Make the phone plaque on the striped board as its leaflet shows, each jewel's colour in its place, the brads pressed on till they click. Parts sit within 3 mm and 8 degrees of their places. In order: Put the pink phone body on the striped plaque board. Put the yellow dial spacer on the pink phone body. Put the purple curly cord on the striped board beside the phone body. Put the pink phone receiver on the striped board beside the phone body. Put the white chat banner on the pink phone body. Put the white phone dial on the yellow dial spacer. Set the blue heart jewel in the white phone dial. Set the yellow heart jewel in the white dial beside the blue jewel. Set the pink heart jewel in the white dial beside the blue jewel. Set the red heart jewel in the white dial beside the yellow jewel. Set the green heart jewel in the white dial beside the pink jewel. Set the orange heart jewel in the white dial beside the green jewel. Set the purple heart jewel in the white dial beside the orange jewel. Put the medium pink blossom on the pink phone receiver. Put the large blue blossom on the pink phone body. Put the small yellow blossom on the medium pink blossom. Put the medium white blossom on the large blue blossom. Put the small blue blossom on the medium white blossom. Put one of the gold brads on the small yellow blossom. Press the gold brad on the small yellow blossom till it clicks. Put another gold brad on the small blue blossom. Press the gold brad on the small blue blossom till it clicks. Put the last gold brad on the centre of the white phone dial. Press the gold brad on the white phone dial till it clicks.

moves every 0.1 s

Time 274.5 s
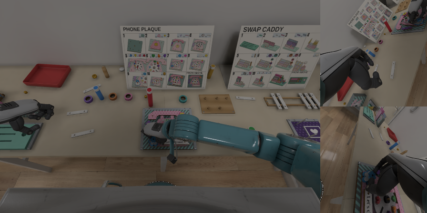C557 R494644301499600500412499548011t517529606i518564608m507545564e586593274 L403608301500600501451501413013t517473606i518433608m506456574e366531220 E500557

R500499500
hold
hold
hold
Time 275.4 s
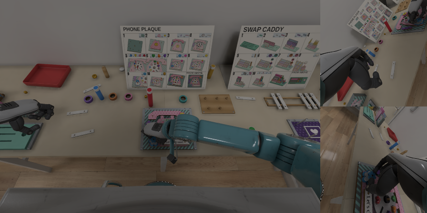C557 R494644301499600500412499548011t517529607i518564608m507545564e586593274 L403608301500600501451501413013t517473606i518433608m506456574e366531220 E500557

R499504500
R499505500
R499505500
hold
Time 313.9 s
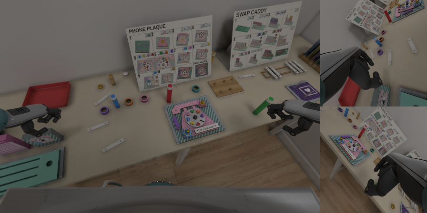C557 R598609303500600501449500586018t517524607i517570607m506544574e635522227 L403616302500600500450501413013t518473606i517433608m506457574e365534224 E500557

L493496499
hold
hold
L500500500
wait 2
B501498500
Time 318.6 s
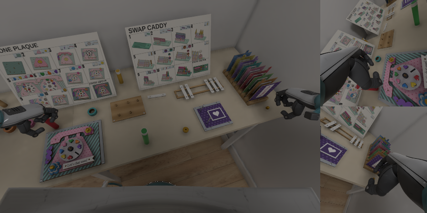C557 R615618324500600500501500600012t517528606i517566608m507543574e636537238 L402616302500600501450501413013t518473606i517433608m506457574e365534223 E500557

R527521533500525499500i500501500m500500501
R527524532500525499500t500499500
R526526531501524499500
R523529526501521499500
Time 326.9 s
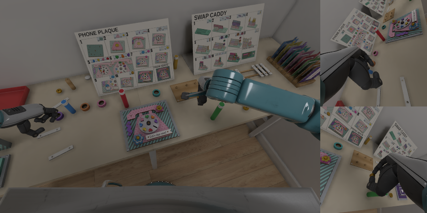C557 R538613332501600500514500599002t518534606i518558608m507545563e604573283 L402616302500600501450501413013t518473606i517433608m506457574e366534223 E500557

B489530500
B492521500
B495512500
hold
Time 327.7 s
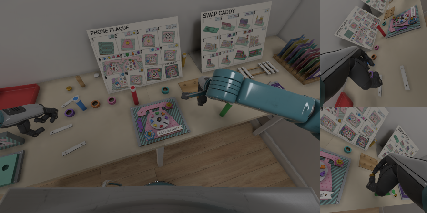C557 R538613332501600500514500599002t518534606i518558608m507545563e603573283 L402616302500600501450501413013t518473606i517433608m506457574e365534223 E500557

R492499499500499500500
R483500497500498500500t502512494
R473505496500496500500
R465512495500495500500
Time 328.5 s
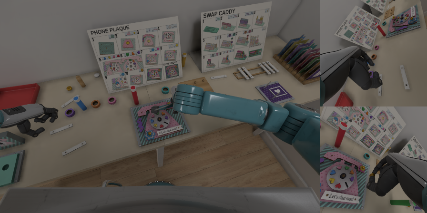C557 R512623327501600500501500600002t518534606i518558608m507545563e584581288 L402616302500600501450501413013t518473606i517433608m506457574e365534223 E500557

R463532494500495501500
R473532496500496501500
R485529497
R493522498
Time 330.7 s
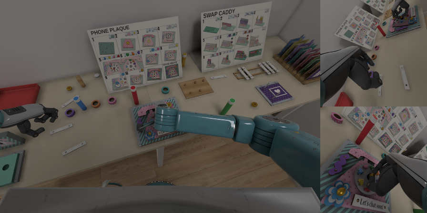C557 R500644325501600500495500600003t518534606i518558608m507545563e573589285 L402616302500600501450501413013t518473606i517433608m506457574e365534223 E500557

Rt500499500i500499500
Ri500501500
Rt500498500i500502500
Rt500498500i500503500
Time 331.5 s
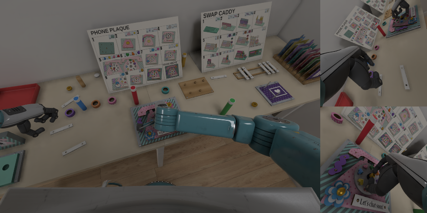C557 R500644325501600500495500600009t518529606i518563608m507544565e573589285 L402616302500600501450501413013t518473606i517433608m506457574e365534223 E500557

R500497500m499500507
R500494500i499500500m499500506
R500493500500500501500m500500505e503496504
R500494500
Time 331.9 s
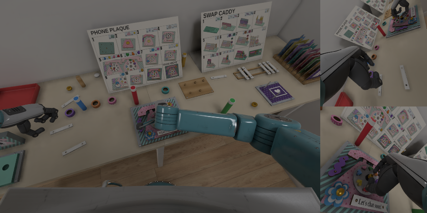C557 R500641325500600500495500600009t518530606i518564608m506543573e573588286 L402616302500600501450501413013t518473606i517433608m506457574e365534223 E500557

Rm500500502
hold
Rt500503500i501497500
Rt500505500i501495500
Ri501494500
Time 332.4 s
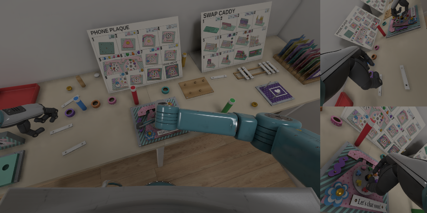C557 R500641325500600500495500600006t518532607i518561608m506543574e573588286 L402616302500600501450501413013t518473606i517433608m506457574e365534223 E500557

Ri500494500
Rt499502500i500494500
Ri501494500
Rt500502500i501495499
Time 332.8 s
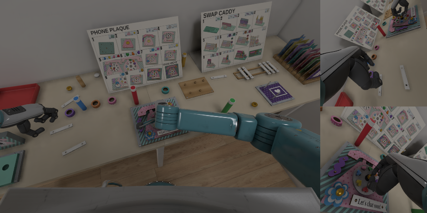C557 R500641325500600500495500600000t517536607i519553609m506543574e573588286 L402616302500600501450501413013t518473606i517433608m506457574e365534223 E500557

Rt500503500
Rt500504500
R500502500t500504500
R500504500t500504500
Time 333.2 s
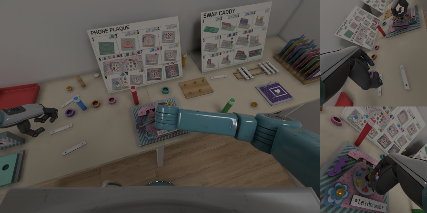C557 R500641325500600500495500600000t517539607i519552608m506543574e573588286 L402616302500600501450501413013t518473606i517433608m506457574e365534223 E500557

R500505500t500500499
R500506500t501503498i501496498m500500499
R501508500t501508495i501492495m500500497
R501510499t502512493i502488493
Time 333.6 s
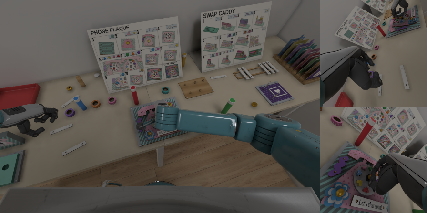C557 R500642326500600500495500600000t517540604i522549606m506543572e573588286 L402616302500600501450501413013t518473606i517433608m506457574e365534223 E500557

Rt502512494m500500497
Ri500491495m500500497
R502504500m500500497
R502499500m500500497
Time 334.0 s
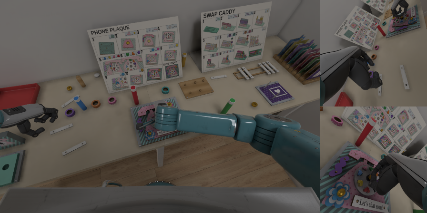C557 R499642325500600500495500600000t516540605i520550606m506543568e573588285 L402616302500600501450501413013t518473606i517433608m506457574e365534223 E500557

R502497500i502490494m500500497
R501495500m500500497
R500495500t503512493m500500497
Rm500500497
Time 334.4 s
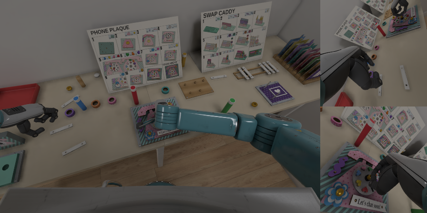C557 R500640325500600500495500600000t516540605i520550607m506544565e573588286 L402616302500600501450501413013t518473606i517433608m506457574e365534223 E500557

Rm500501498
hold
R500499500m500501499
R500495499t503511494i502491494m500501498
R502490499t503507496i501494496
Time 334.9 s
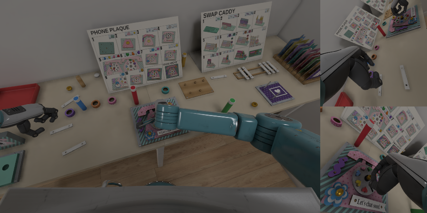C557 R500639325500600500495500600000t516540605i520550607m506545563e573587286 L402616302500600501450501413013t518473606i517433608m506457574e365534223 E500557

R509484499500499500500t502500500i500502499m500499501
R518480499500498500500t499485503i497518503m500498507
R531478498500497500500t498475503i496529503m500499507e534486501
R542478497500496500500t498476502i496525502m500498508e546482496
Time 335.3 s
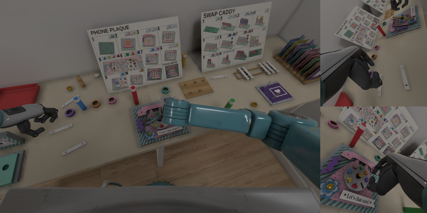C557 R508631325500600500492500600011t516528608i518565609m506543567e582584287 L402616302500600501450501413013t518473606i517433608m506457574e365534223 E500557

R551480495500495500500i498515499m500500506e554479488
R555482494500494500500m500500505e557476481
R557484492499493500500i499502500m500501503e558473475
R558486492499493500500t501499500e556469469
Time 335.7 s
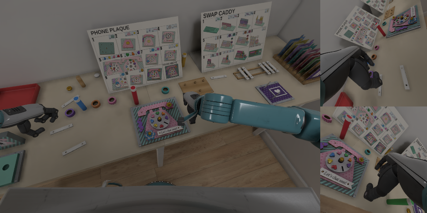C557 R530624322500600501483499599033t515514608i516580609m506543574e606574279 L402616302500600501450501413013t518473606i517433608m506457574e365534223 E500557

R558487491499493500500t501500500i500499500
R558486490500493500500i500499500
R557487488500493500500
R557487488499493500500
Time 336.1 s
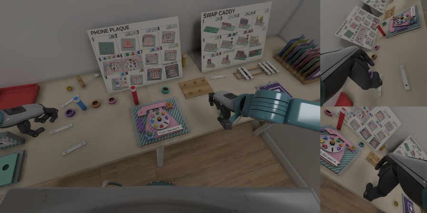C557 R555618318500600501473499596032t516514608i516579609m506543574e627558262 L402616302500600501450501413013t518473606i517433608m506457574e365534223 E500557

R556488486499492500500
R556488484500491500500
R555488482500491500500
R552487481499491500500
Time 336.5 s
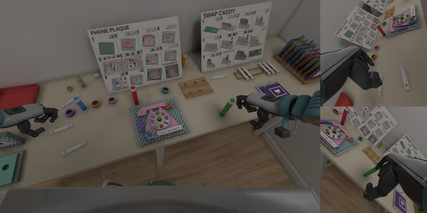C557 R579612312500600500461500592032t516514608i516579609m506543574e636539240 L402616302500600501450501413013t518473606i517433608m506457574e365534223 E500557

R545488481499492500500
R538491482500493500500
R529496485500494500500e497483479
R521499489500495499500
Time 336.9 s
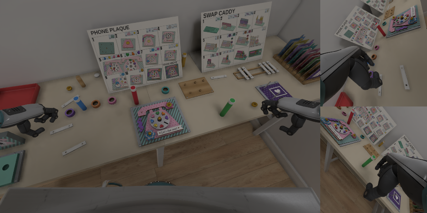C557 R596609304500600500452500587032t516514608i516579609m506543574e636527227 L402616302500600501450501413013t518473606i517433608m506457574e365534223 E500557

R511500494
hold
hold
hold
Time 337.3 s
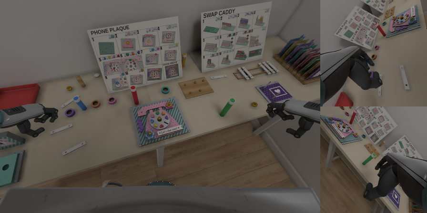C557 R598608303500600500450500586032t516514608i516579609m506543574e636526225 L402616302500600501450501413013t518473606i517433608m506457574e365534223 E500557

hold
hold
hold
hold
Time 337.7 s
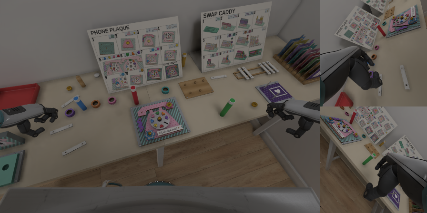C557 R598608303500600500450500586032t516514608i516579609m506543574e636526225 L402616302500600501450501413013t518473606i517433608m506457574e365534223 E500557

hold
hold
hold
hold
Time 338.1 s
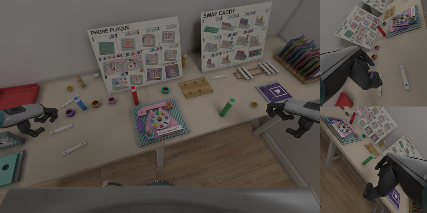C557 R598608303500600500450500586032t516514608i516579609m506543574e636526225 L402616302500600501450501413013t518473606i517433608m506457574e365534223 E500557

done
